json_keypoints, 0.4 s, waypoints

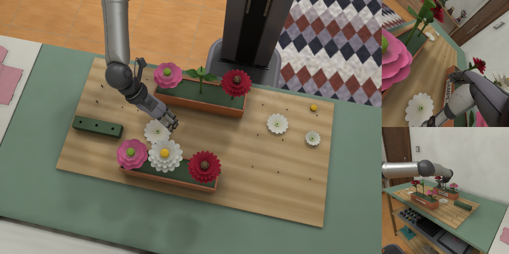R 554 -247 909, -1 0 -100, 36 93 0, 81, tips 12 -18 99, 17 97 100, 3 97 101, -10 98 98. Base. Camera 886 -65 1859, -31 -8 -95, -21 98 -1
{"arm": {"points": [554.4, -247.0, 1028.8, 535.6, -293.5, 908.7, 572.0, -199.7, 908.9], "thumb": [12.5, -17.9, 99.2], "index": [17.3, 97.2, 99.6], "middle": [3.3, 96.8, 101.3], "ring": [-10.4, 97.6, 98.1]}, "base": [0.0, 0.0, 0.000]}

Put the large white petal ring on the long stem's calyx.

{"arm": {"points": [571.9, -262.2, 919.5, 558.5, -310.3, 799.3, 584.9, -213.3, 799.6], "thumb": [12.5, -18.6, 99.0], "index": [17.3, 96.8, 99.9], "middle": [3.3, 97.2, 101.3], "ring": [-10.4, 97.2, 98.4]}}
